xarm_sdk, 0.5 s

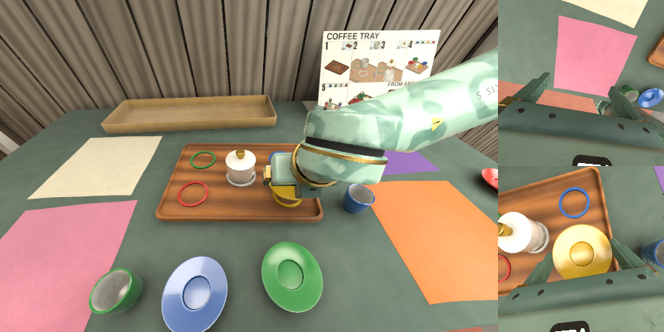R 490 -124 65, 49 -5 -87, -9 -100 1, 101. L 397 398 183, 0 0 -100, 0 -100 0, 110. Base. Head -6 46. Camera 267 -8 351, 69 -7 -72, -10 -100 0
right.set_servo_cartesian([489.9, -123.9, 64.7, 179.6, -29.3, -5.2])
right.set_gripper_position(782)
left.set_servo_cartesian([396.8, 398.1, 182.7, -179.9, 0.0, 0.1])
left.set_gripper_position(850)
base.move(0.0, 0.0, 0.0)
head.move(-5.7, 45.9)

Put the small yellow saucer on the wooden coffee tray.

right.set_servo_cartesian([490.5, -123.5, 53.2, 179.7, -29.3, -5.1])
right.set_gripper_position(744)
left.set_servo_cartesian([396.7, 397.9, 182.4, -180.0, 0.0, 0.1])
base.move(0.1, 0.0, 0.0)
head.move(-5.6, 45.9)
